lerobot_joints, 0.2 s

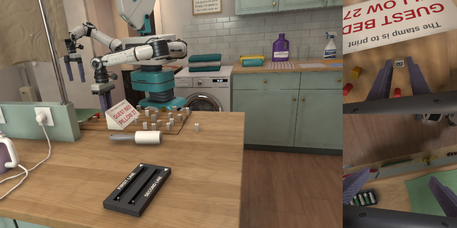R joints -18 122 24 115 -61 80 -145, 374 -343 173, 0 0 -100, 0 100 0, 128. L joints 98 23 -102 89 97 -82 -8, 488 86 46, 0 0 -100, 95 30 0, 31. Torso joints 389. Base. Camera 1181 1081 433, -72 -60 -34, -61 79 -8
{"right_j1.pos": -17.8, "right_j2.pos": 122.2, "right_j3.pos": 24.5, "right_j4.pos": 115.4, "right_j5.pos": -60.7, "right_j6.pos": 80.3, "right_j7.pos": -145.1, "right_grip.pos": 100, "left_j1.pos": 97.5, "left_j2.pos": 23.0, "left_j3.pos": -101.9, "left_j4.pos": 88.6, "left_j5.pos": 97.0, "left_j6.pos": -81.5, "left_j7.pos": -8.3, "left_grip.pos": 24, "t1.pos": 389.3, "forward.pos": 0.0, "left.pos": 0.0, "turn_left.pos": 0.0}

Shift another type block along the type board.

{"right_j1.pos": -17.8, "right_j2.pos": 122.3, "right_j3.pos": 24.5, "right_j4.pos": 115.4, "right_j5.pos": -60.6, "right_j6.pos": 80.4, "right_j7.pos": -145.2, "right_grip.pos": 100, "left_j1.pos": 96.7, "left_j2.pos": 22.9, "left_j3.pos": -102.3, "left_j4.pos": 88.6, "left_j5.pos": 96.3, "left_j6.pos": -80.7, "left_j7.pos": -8.2, "left_grip.pos": 24, "t1.pos": 389.3, "forward.pos": -0.1, "left.pos": -0.1, "turn_left.pos": 0.0}
